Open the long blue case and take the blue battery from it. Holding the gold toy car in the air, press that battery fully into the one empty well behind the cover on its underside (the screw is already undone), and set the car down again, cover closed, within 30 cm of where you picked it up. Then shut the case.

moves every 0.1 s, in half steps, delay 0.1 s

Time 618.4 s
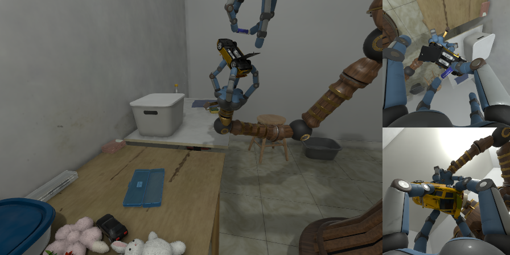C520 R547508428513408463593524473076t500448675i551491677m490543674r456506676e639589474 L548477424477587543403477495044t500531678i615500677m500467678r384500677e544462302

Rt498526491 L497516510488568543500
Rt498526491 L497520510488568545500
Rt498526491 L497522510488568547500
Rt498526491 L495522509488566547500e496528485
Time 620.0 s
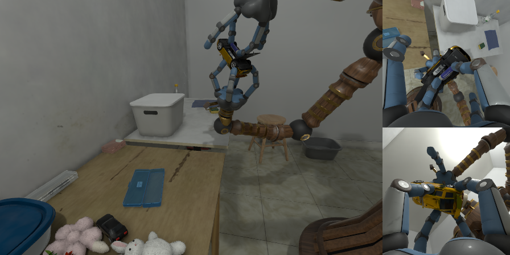C520 R547508428513408463593524473076t500448675i551491677m490543674r456506676e639589474 L544490430469579553465439571044t500531678i615500677m500467678r384500677e542473300

Rt498525491
Rt498525491
Rt498525491
Rt498525491 L502498500t500494498m500510496
Rt498525491 Lt500499499m500502499
Rt498525491 L502498502t500501500m500499500
Rt498525491 L502496502t500502500m500499500
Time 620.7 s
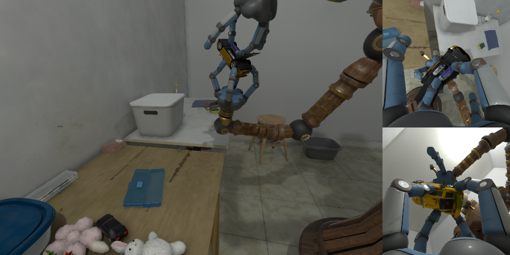C520 R547508428513408463593524473076t500448675i551491677m490543674r456506676e639589473 L544490430469579553465439571046t500531678i615500677m500465679r384500677e542473300

R502498498t498525491 Lt500503500m500499499
Rt498525491 L502494498t500504500m500499499
Rt498525491 L503490496t500505501i504500498m500498500r496500498
Rt498525491 L505486493t500505501m500498500
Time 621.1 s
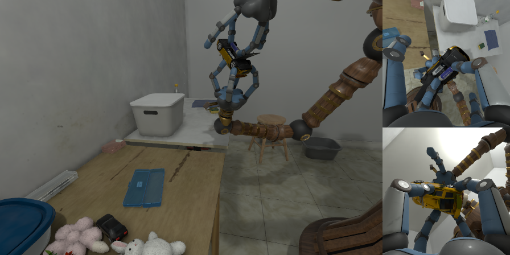C520 R547508428513408463593524473076t500448675i551491677m490543674r456506676e639589473 L544489430469579553465439571050t500534677i615500676m500464678r384500677e542472300

Rt498525491 L507488491i511500495m500499500r489500495
Rt498525491 L507492493i518500490r484500491
Rt498525491 Lt500501501i517500490r483500490
Rt498525491 Li515500490m500500501r484500489
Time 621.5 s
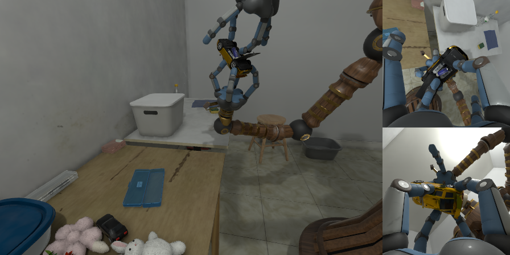C520 R547508428513408463593524473076t500448675i551491677m490543674r456506676e639589474 L545487429469579553465439571055t500537678i632500668m500463678r368500669e542471299

Rt498525491r543473472 Li511500492r487500490
Rt498525491 Lt500496500i511500492m500503500r490500492
Rt498525491 L504498497496500497500t500491500m500509500
Rt498525491 L507496495493500495500t500488500m500512500
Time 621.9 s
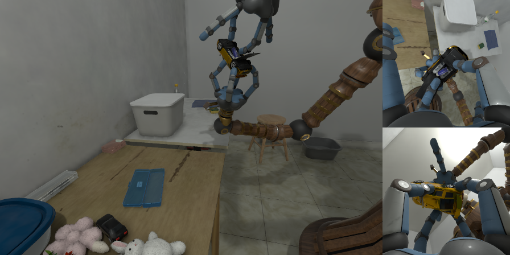C520 R547508428513408463593524473076t500448675i551491677m490543674r456506676e639589474 L545487429470580552464440572049t500534679i645500658m500465679r355500658e542471300

Rt498525491 L509496495491498493500t500489500m500512500
Rt498525491 L511496495489496491500t500492497i499500501m500511495r501500501
Rt498525491 L511496493487496490500t500499500i499500500m500502500r501500500
Rt498525491 L509496493485498490500t500495498m500507497
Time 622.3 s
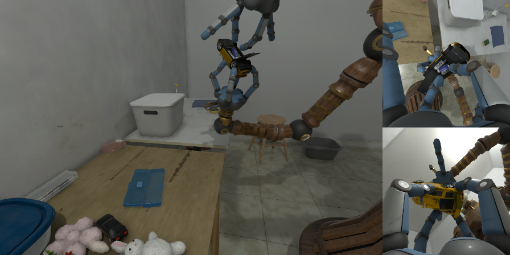C520 R547508428513408463593524473076t500448675i551491677m490543674r456506676e639589474 L547487427474586545459449575025t500523677i646500658m500478676r354500658e542467303

Rt498525491 L509496493487498490500t500485492i497500503m500521489r503500503
Rt498525491 L509498493487498492500t500501501i503500497m500499501r497500497
Rt498525491 L507502495487496492500t500499500i504500496m500503499r496500496
Rt498525491 L506504497489496492500t500509505i504500496m500488507r496500496
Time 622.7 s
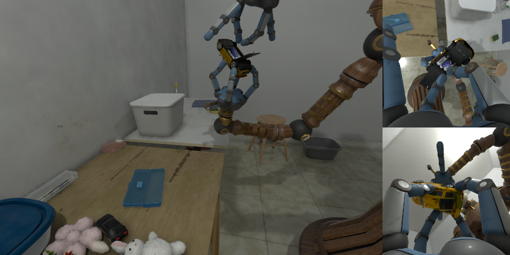C520 R547508428513408463593524473076t500448675i551491677m490543674r456506676e639589474 L549487426480591535454459579016t500519677i644500660m500484675r356500660e543464308

Rt498525491 L504508499491498495500t500504502e500494512
Rt498525491 L502510498494500497500e501496508
Rt498525491 L500510500
Rt498525491 L500508500
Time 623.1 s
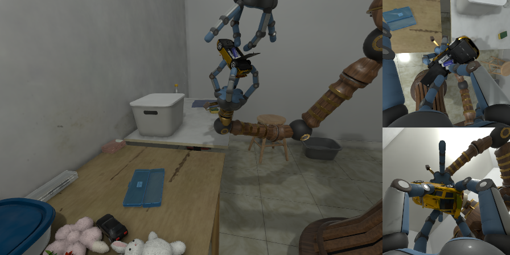C520 R547508428513408463593524473076t500448675i551491677m490543674r456506676e639589474 L549490426482593531453464581025t500523679i646500658m500478678r354500658e543463310

Rt498525491 L498506502
Rt498525491 L496506501
Rt498525491 L496506501
Rt498525491 L496504501
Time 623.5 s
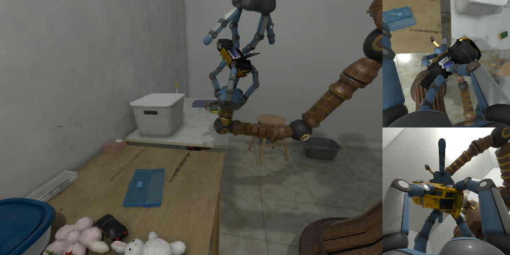C520 R547508428513408463593524473076t500448675i551491677m490543674r456506676e639589474 L548491426482593531453464581024t500522678i646500658m500478678r354500658e543464310

Rt498525491 L496506503t500501501
Rt498525491 L496508503
Rt498525491 L495510505t500503502
Rt498525491 L497512508t500504502
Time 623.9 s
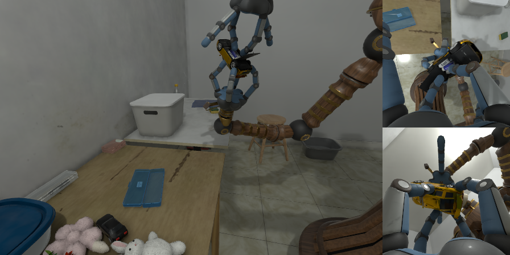C520 R547508428513408463593524473076t500448675i551491677m490543674r456506676e639589473 L546493427482593531453464580022t500520677i646500658m500478678r354500658e542465310

Rt498525491 L497514508
Rt498525491 L497514508t500506503
Rt498525491 L499514508t500507504
Rt498525491 L499514506t500509505
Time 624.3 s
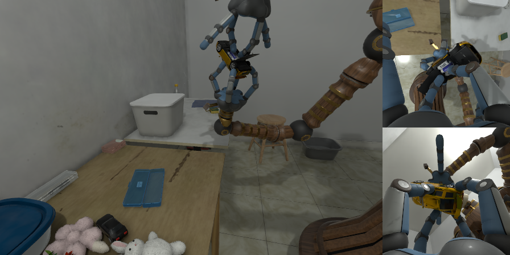C520 R546509429512408464593523472076t500448675i551491677m490543674r456506676e640590473 L545494429482593532453463580020t500518676i646500658m500478678r354500658e542466311

Rt498525491 Lt500510506
Rt500526490i453509476m510459478r542494476 Lt500512506
Lt500513506
Lt500514506
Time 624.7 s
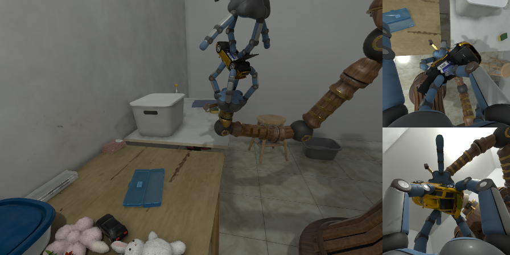C520 R546509429511407464593522472076t500448675i551490677m490543674r457507675e640590473 L545494429481593532453463580020t500518676i646500658m500478678r354500658e542466311

L502510500498500498500t500519506m500495500
L501506496496500497500t500527506m500489500
L501498490496500497500t500535505m500484500
L503478480t500541504m500482501e503488490
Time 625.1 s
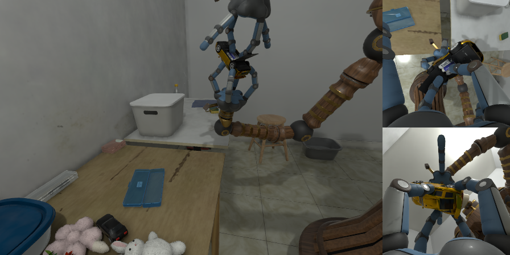C520 R546509429511407465594522472075t500447675i551490677m489542674r458507675e640590473 L546494428483594531452465581039t500529677i646500658m500471678r354500658e542466311

L504460472t500545502m500477501e506480483
L506450467t500539499m500470501e509476481
R503496496504502501500 L505450460498496498500t500529496m500476500
R494498499503510492500 L504456452501486494500t500508498m500482500
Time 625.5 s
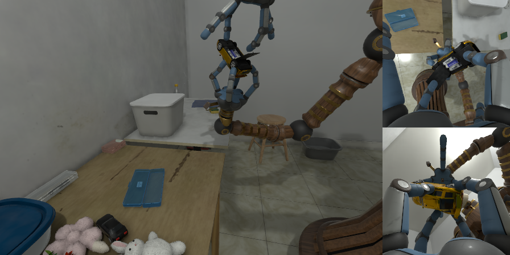C520 R547508428512408463593523472075t500448675i550489677m490542674r458508675e640590473 L546484421483594530451465580115t500577678i646500658m500443679r354500658e544461306

R488498500502518482500r539490478 L499468443504472488500t500498501m500485500
R480500501502530472500 L495484429504454484500t500495502m500487500e511492443
R473502503501538464500 L491494418503442480500t500497501m500491500e517490430
R471502502503542458500 L489500412505436478500e520498426
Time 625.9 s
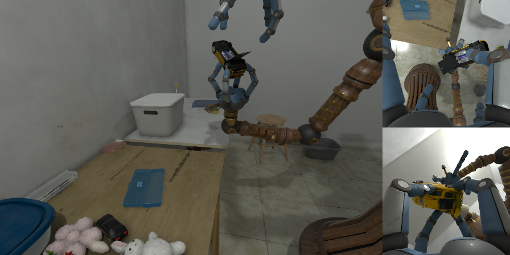C520 R541508429485408463588505453075t500448675i550489677m490542674r459509675e652596466 L545480406484595528425470558129t500576679i646500658m500427679r354500658e547458293

R471504502507542459500 L489502414505436478500t500499500e519504428
R473504505509538463500i454513476m511460478r539489478 L490502424503444480500e520498436
R473506505509534465500 L491502432502448482500e522496442
R477506505508528469500e532514438 L491504444502454486500e520498452
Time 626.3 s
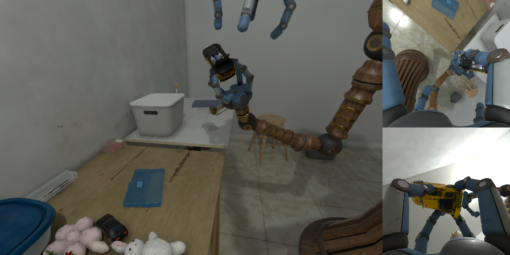C520 R533510429449420467570485430075t500448675i550489677m489542674r459509675e666602451 L542481388487596525403482517130t500575679i646500658m500426679r354500658e552458277

R483504504509522475500e521512448 L492506457501462490500
R486504502509520477500e516506472 L493506465499466490500
R485504504509518477500e514500514 L492506467499468490500
R487504504509516479500r539488478e513494552 L491508475501472492500
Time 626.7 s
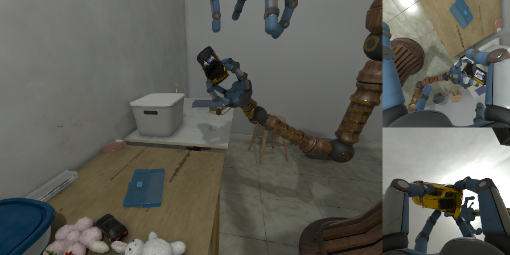C520 R528512430431434472554478419075t500448675i550489677m489542674r459509675e670604445 L539483379488597522401490489130t500575679i646500658m500426679r354500658e555457269

R490506503508514483500 L490512485501478496500
R492504503508512485500 L489512492499482496500
R492504503508512485500 L489512494501482496500
R492504501508510485500i454514476m512460478r539487478 L489512494501482496500
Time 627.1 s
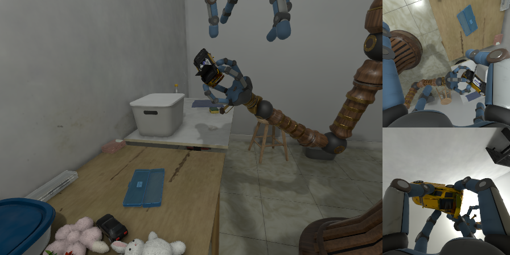C520 R524514431420445476542477412075t500448675i550489677m489542674r459508675e672600465 L536486376488597521404494473130t500575679i646500658m500426679r354500658e556458267

R490504501508510483500e478446638 L491514493501482496500
R488504502511512481500e469436633 L489516494501480496500
R488504500513512481500e461434612 L487516494501480494500
R486506500513510481500e460438588 L484516496501480494500
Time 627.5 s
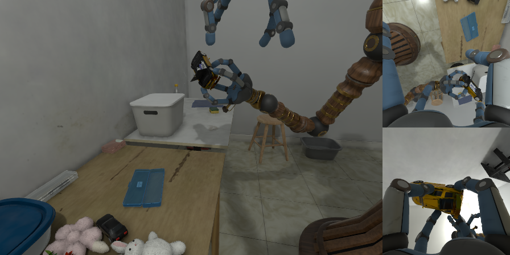C520 R521516431411458480531478408075t500448675i550489677m489542674r459508675e666587493 L533489375489597520409498459130t500575679i646500658m500426679r354500658e557459265

R486506502511510481500i454515476r539486477e459446567 L484518496501478496500
R481508504513514476500e448444560 L483524494501472494500
R473512503521518464500e424432557 L471536492501462492500
R464520501526518453500e406430542 L461546493501452490500
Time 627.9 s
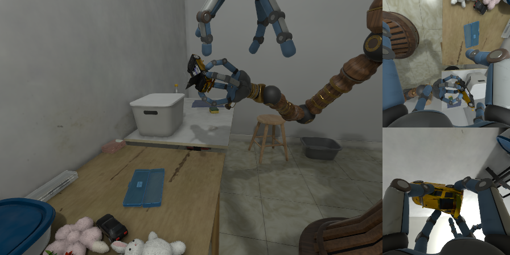C520 R516519432403480486517483403075t500448675i550489677m489542674r459508675e655574507 L528496374490598518421503439130t500575679i646500658m500426679r354500658e557460265

R460526501529516449500r539485477e395436519 L457550492501448490500
R459528503531514448500e390432510 L459548491501448490500
R459530503531510448500e383410513 L459548491501448490500
R457530502529506447500 L459548493501448490500e493508509
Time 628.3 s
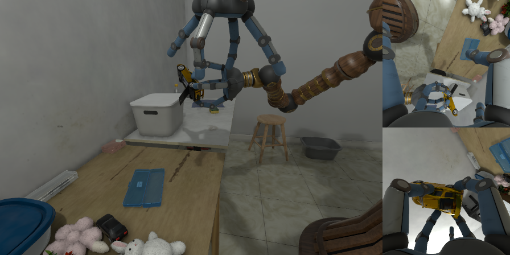C520 R506528433402521496504502400075t500448675i550489677m489542674r459508675e631557511 L518507372492599515452509413130t500575679i646500658m500426679r354500658e556461265

R457532504527504447500 L459548493501448492500e493508509
R457534504527502445500i454516476m513460478r539484477 L459548493499448492500e491510511
R457536504525498445500 L461550493499448492500
R455538504521494444500 L459548493499448494500
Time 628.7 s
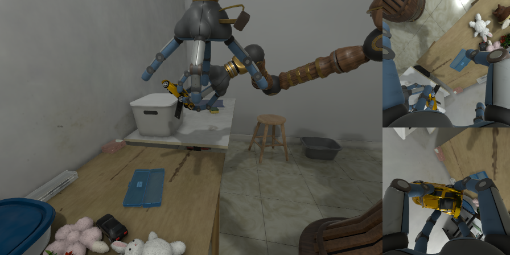C520 R495539435423563506510521403075t500448675i550489677m489542674r459508675e609532511 L507520370495599511497511401130t500575679i646500658m500426679r354500658e554463268

R455542504519490444500 L459548493499448494500
R455544504517488444500 L459546493499448494500e487514519
R455544504515488446500 L461546493499450496500e487512521
R457544504510488451500t500527490r539483477 L465542493499452496500e487516519
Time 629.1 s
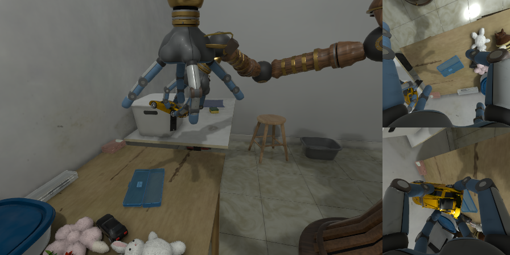C520 R486550436455589509529524408075t500448675i550489677m489542674r458508675e592516500 L497531368496600508536509407130t500575679i646500658m500426679r354500658e552466271

R463540505508488457500 L469538494501458496500e488518517
R467538506505488460500 L472534496500464498500
R465538506504488466500 L470534496498462498500
R459546509505490474500 L466542496496454497500
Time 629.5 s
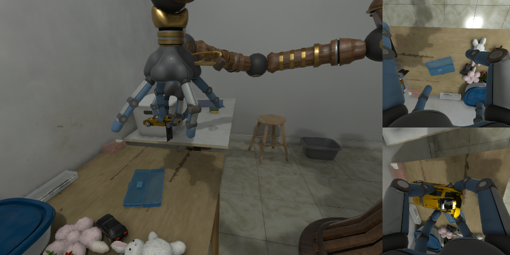C520 R479559436481598509543517411075t500448675i550489677m489542674r458508675e581508484 L491539367497600507560507420130t500575679i646500658m500426679r354500658e549470274

R454550512506492487500e464502419 L462546497497450496500e483522534
R454552514507496505500i454517476m514460478r539482477e482520449 L462550497499448496500e483522534
R453550518509500521500 L464550499498448498500e484524532
R453546520511500528500 L467552504496448497500
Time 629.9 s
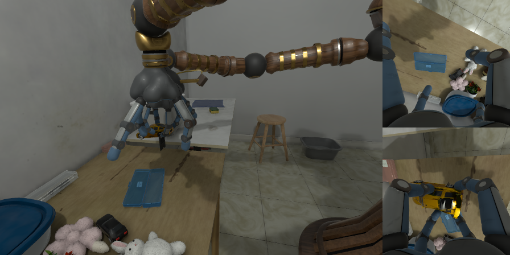C520 R467572440480597514546522414075t500448675i550489677m489542674r458508675e577511473 L481552367499600503589502455130t500575679i646500658m500426679r354500658e546474281

R455546520510500530500 L469554506496448497500
R461546517509502527500 L471558506496450499500
R474542513507502523500 L471556506496454499500e484532542
R497534504504500515500 L473554507496462499500e484534546
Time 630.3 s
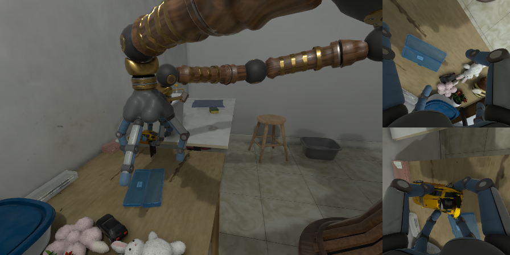C520 R459582443465591520542534416075t500448675i550489677m489542674r458508675e578517474 L474565368501600500600499491130t500575679i646500658m500426679r354500658e543481289

R521526497501500508500r539481477 L475550509498470502500e487536541
R536520491 L477546507500480502500e489534535
R542524487498500498500 L481540506500488502500
R540528489499500494500i453518476m515461479r539481477 L485532504
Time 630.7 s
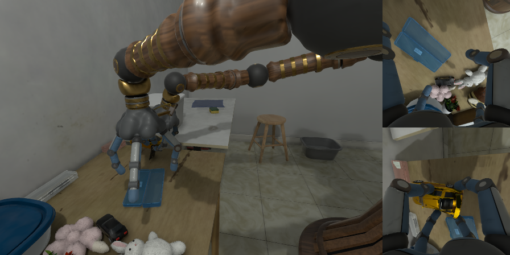C520 R465586440463591520541535416075t500447675i550489677m489542674r458508675e582522479 L469574369501600499600499505130t500575679i646500658m500426679r354500658e541487295

R536522489497500492500 L492518503
R532524490495500489500 L498504502
R527526493495500489500
R521530495497500490500
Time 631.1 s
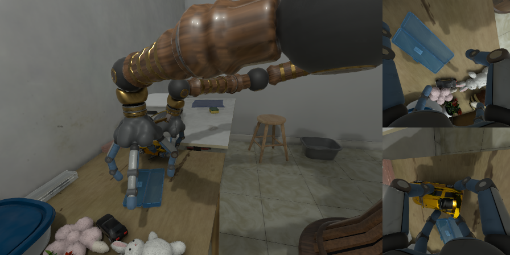C520 R472592438470594517544529415075t500448675i550489677m489542674r458508675e583526480 L468577369501600499600499505130t500575679i646500658m500426679r354500658e540489296

R515530496499500492500
R508524497499500496500r539480477
R504516501
R504510501
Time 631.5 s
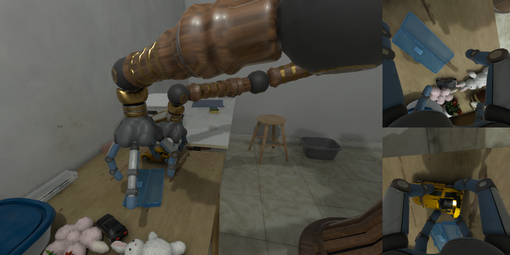C520 R473598438474595516545527415075t500447675i550490677m489542674r458508675e583528478 L468577369501600499600499505130t500575679i646500658m500426679r354500658e540489296

R504508501
hold
hold
hold
